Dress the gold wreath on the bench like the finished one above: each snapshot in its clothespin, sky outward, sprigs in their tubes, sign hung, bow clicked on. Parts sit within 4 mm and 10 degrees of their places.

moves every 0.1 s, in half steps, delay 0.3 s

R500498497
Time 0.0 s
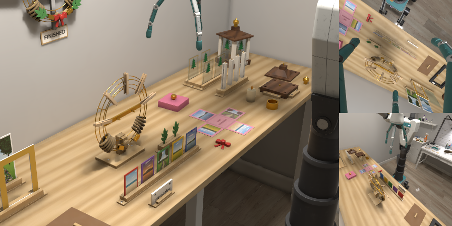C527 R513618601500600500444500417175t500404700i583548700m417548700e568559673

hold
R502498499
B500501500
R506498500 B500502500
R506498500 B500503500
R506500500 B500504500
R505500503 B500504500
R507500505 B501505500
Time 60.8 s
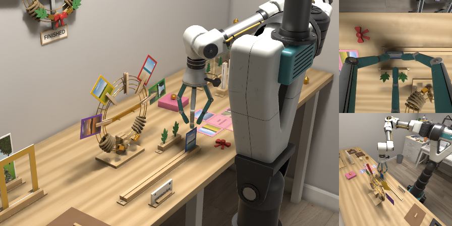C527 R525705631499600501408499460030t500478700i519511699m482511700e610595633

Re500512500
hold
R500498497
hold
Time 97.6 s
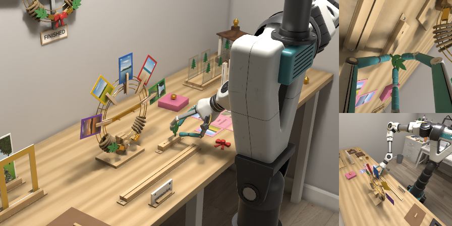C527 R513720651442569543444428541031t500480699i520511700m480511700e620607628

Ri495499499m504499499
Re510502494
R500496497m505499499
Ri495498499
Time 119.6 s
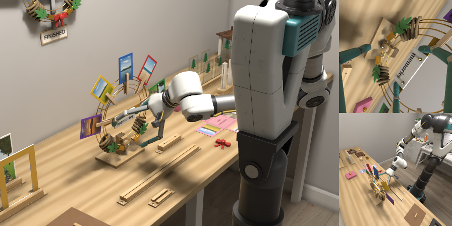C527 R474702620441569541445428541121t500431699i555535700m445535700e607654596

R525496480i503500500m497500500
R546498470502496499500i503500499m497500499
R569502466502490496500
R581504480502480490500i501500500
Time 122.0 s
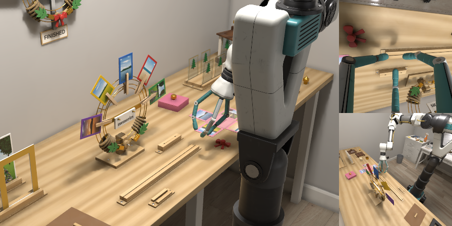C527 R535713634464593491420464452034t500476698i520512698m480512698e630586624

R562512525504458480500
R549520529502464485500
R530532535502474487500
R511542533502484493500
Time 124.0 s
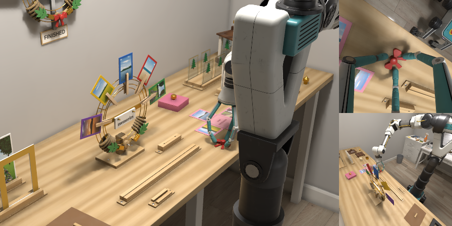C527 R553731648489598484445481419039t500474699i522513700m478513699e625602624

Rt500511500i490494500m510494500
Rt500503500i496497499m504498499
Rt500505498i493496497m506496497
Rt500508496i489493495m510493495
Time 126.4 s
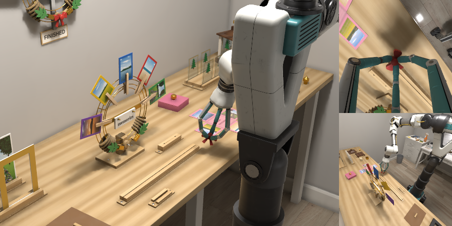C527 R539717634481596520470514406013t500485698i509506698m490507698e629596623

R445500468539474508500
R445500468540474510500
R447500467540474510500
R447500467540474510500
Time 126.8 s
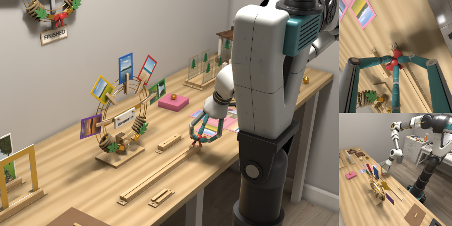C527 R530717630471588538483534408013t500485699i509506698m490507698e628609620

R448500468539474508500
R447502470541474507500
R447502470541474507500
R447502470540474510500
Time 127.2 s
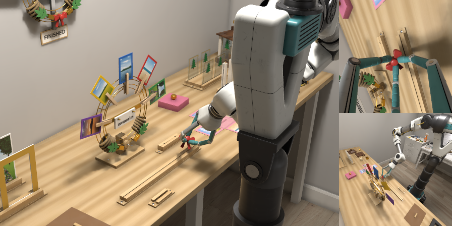C527 R520717626460576551494554416013t500485699i509506698m490507698e626622614

R448502471540474510500
R448502471539472508500
R448502471539472508500
R448502471539474508500
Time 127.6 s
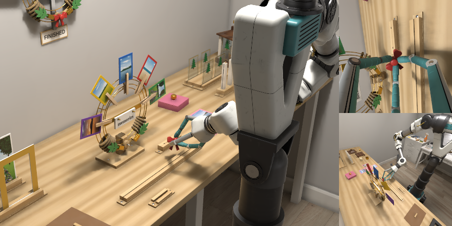C527 R510716622449561561503572431013t500485699i509506698m490507698e623634608

R448504471539474508500e470532487
R449504473539474508500
R449502475539474508500
R448504477536474508500
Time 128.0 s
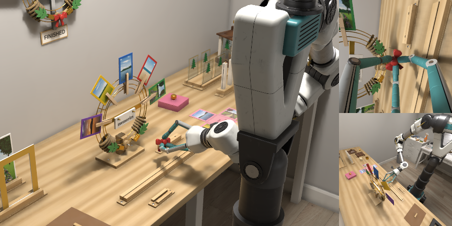C527 R501716618437544564509586450013t500485699i509506698m490507698e619641604

R444510485532476506500i492493496
R442516498528480505500
R441524512520486504500
R443526520513490502500
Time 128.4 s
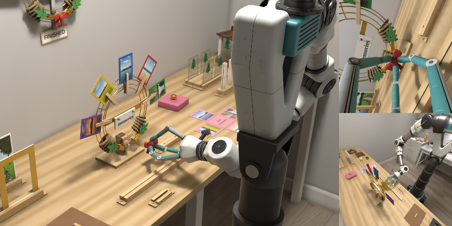C527 R491716614426526562510595472013t500485699i509506698m490507698e613647601

R453526522
R465520520503498500500
R479512513
hold
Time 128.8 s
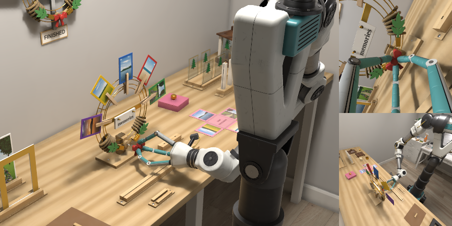C527 R481719616420518558510598484013t500484699i509506698m490507698e604651600

hold
Ri492494497m509490496
hold
hold
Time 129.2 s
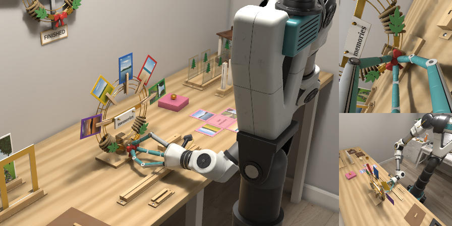C527 R477722618420517558510598484013t500484699i509506698m490507698e600653599

R497500500
R494502502498500501500
R493502504
R493500504
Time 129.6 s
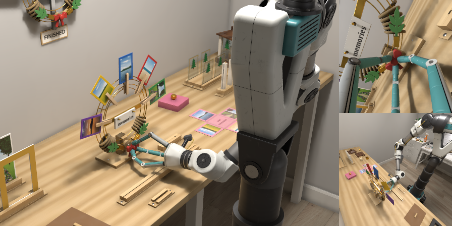C527 R477722618420517558510598484013t500484699i509506698m490506698e600653599

R494498502
R493498501
R494496500
R497494500
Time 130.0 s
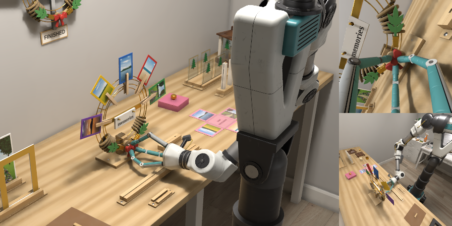C527 R476722619420517558509598484013t500484699i509506698m490506698e599653599

R497492500
R497492500
R497494500
R496496501
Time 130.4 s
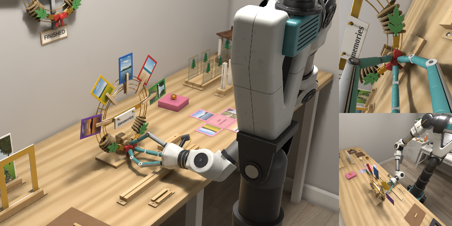C527 R475722619420517558509598483013t500484699i509506698m490506698e599653599

hold
hold
hold
Rm510491495
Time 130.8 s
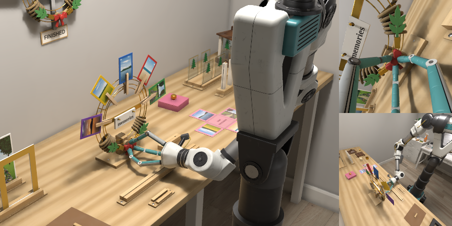C527 R474722620420517558510598484013t500484699i509506698m490506698e599653600

hold
hold
R496498501503498500500
R491498505504498502500
R485498508504498502500
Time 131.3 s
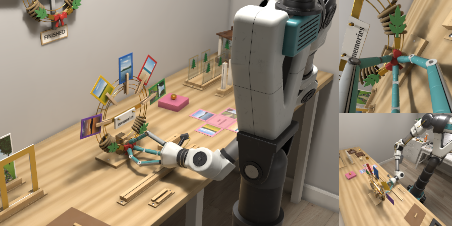C527 R474722620420517558509598484013t500484699i509506698m490506698e598653600

R484498509
R482498510
R478496514
R479496513i493494497
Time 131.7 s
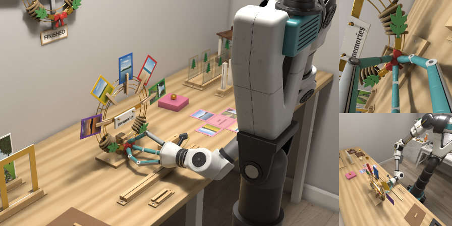C527 R473722621419516557509598485013t500484699i509506698m490506698e597653600

R481496511t500511497i490494497m510494497
R488496505
R496496501
R502498496
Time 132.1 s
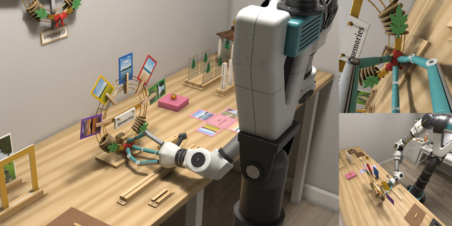C527 R473722621419516557509599486013t500484698i509505697m490506697e596654600

R505498493
R505498493
hold
hold
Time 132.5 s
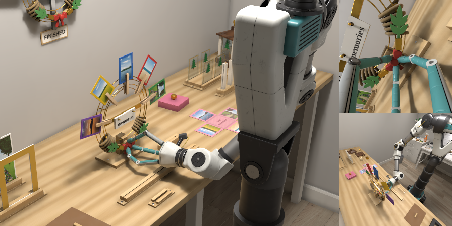C527 R473722621419516557509599486013t500485698i509506698m490507698e597654600

Rt500508498i492495497m508494497
Rt500503499i497498499m503498499
Rt500499500i501500500m499500500
Rt500499500i501501500m499501500
Rt500499500i501501500m498501500
Rt500498500i502501500m498501500
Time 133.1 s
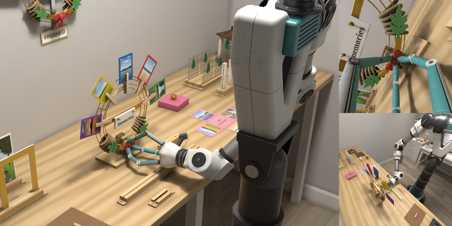C527 R473722621419516557509599485015t500483699i510506699m490507698e597654600

Rt500497500i503502500m497502500
hold
Ri505502500m496502500
Ri504502500
R502496496i504502501m497501501
R515496487m498500501
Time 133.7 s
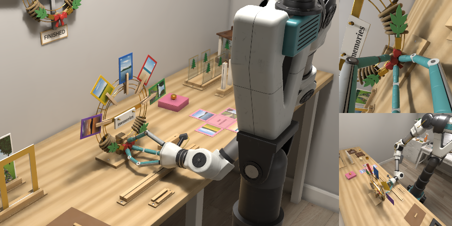C527 R473722621419516557509599485023t500479699i513508699m486510698e597654600

R533492474t500497501i504502501m496501501e520492504
R551478461t500491500i508504500m492504500
R561458452t500486500i512507500m487507500
R563426453t500484500i514508500m485508500
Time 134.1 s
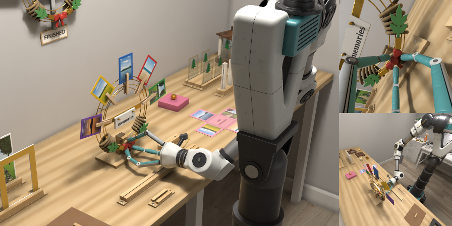C527 R474722620419516557509599485029t500479699i518511699m482511699e598653600

R558400454t500483500i515509500m485509500
R560386453501500502500t500483500i515509500m485509500
R564388449t500483500i515509500m485509500
R567400446t500484500i515509500m485508500
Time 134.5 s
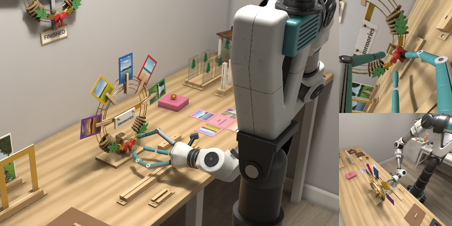C527 R483716613419516557509598485058t500464699i530518700m470518700e606650601

R564416449t500488500i512507500m488506500e549454516
R551438458e535464512
R539456469e524474509
R521474482
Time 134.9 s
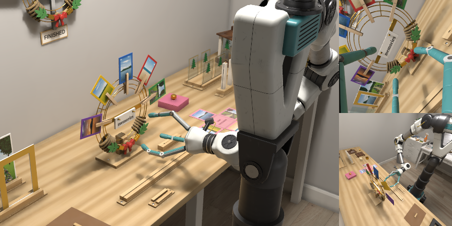C527 R494698606419516557509598485103t500441700i550529700m450529700e617642604

hold
hold
hold
hold
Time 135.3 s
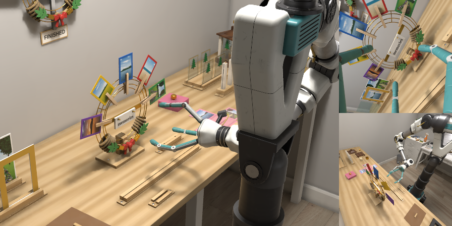C527 R501689600419516557509599485118t500435700i556533700m443532700e622637606

hold
hold
hold
R497498497
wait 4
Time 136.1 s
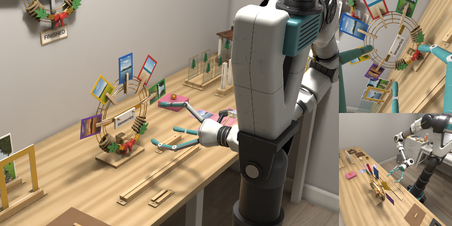C527 R501689600419515557509599486118t500435700i557533700m443532700e622637606

hold
hold
hold
hold
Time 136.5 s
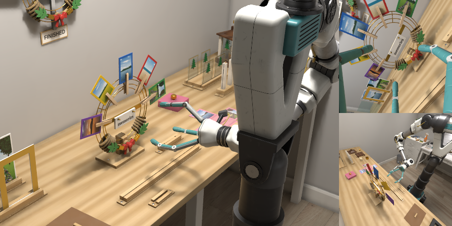C527 R501689600419515557509599486118t500435700i557533700m443532700e622637606

hold
hold
hold
hold
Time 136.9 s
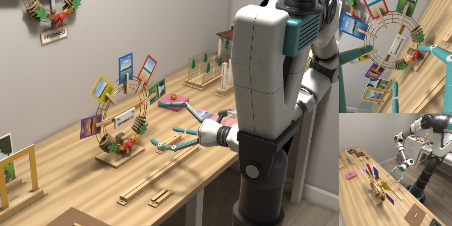C527 R501689600419515557509599486118t500435700i557533700m443532700e622637606

done
